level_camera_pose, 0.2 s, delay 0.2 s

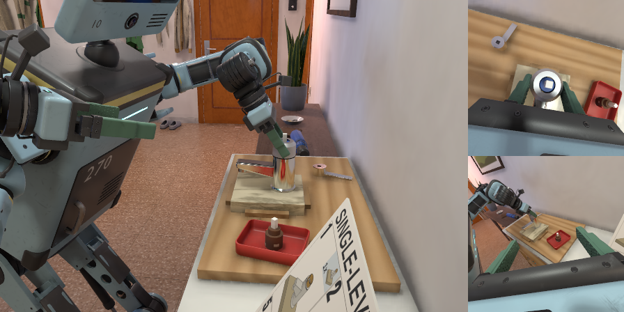R -152 146 522, 75 29 59, 62 0 -79, 110. L 116 311 867, 54 84 -7, -12 0 -99, 54. Base. Camera 470, 0 36 93, 100 1 0
R462537381575529559562500421110 L529578467554584493488500401054 B500500500

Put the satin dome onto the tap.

R462536381 L529578466553585494489500401052
